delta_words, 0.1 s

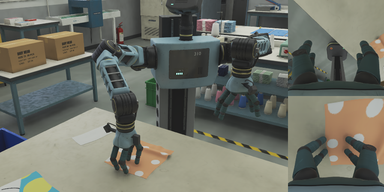R -67 579 836, 0 100 0, 56 0 83, 45, tips 19 -31 131, 19 31 131, -19 31 131, -19 -31 131. L 312 427 905, 0 100 0, -99 0 -16, 112, tips 19 66 131, 19 -66 131, -19 -66 131, -19 66 131. Camera 593, -1 37 93, 100 2 0

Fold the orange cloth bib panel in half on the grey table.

R down 3 tipaway 0 close 10t500505500i500495500m500495500r500505500 L near 1
